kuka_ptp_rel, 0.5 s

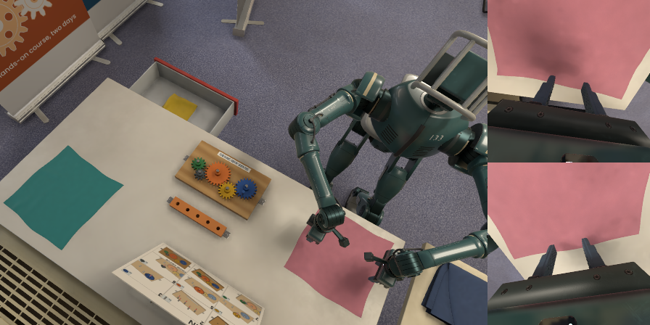R joints 102 24 -105 73 -77 83 -40, 555 -133 850, 0 1 -100, 100 -6 0, 50. L joints 102 19 -107 68 -74 82 -47, 565 112 849, 0 -1 -100, -100 6 0, 51. Torso joints 256. Base. Camera 934 -277 1955, -40 -17 -90, -51 86 6

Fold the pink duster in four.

R: PTP_REL {A1 -1.05, A2 -0.63, A3 -0.34, A4 -0.91, A5 -0.36, A6 -0.47, A7 -0.26}
L: PTP_REL {A1 -0.97, A2 -0.07, A3 -0.31, A4 -0.12, A5 -0.55, A6 -0.92, A7 -0.05}
